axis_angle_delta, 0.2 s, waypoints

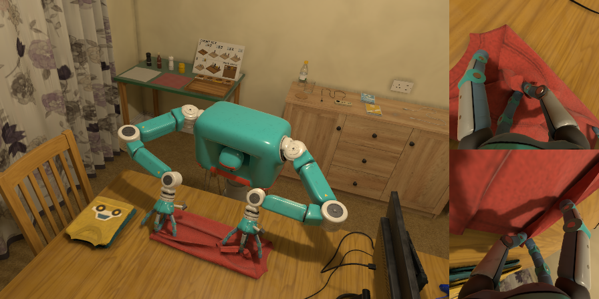R 521 -119 31, 55 6 -84, 83 9 55, 0, tips 0 -3 124, 75 0 122, 0 10 125, -76 0 122. L 441 227 43, 54 6 -84, 83 9 55, 0, tips 0 4 124, 75 0 122, 0 -10 124, -76 0 122. Base. Camera 1208 476 1056, -75 -35 -56, -47 88 7

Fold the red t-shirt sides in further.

right position: -0.4 -0.1 -0.2; rotation: 0.00 -1.00 0.00 0.9; thumb: 0.0 2.7 -2.2; index: 0.1 0.0 0.0; middle: 0.0 -3.9 -3.5; ring: 0.0 0.0 0.0
left position: -0.3 -0.1 -0.4; rotation: 0.33 -0.95 0.00 1.5; thumb: 0.0 -2.8 -2.3; index: 0.1 0.0 0.0; middle: 0.0 3.6 -3.2; ring: 0.0 0.0 0.0
base: 0.0 0.0 0.0
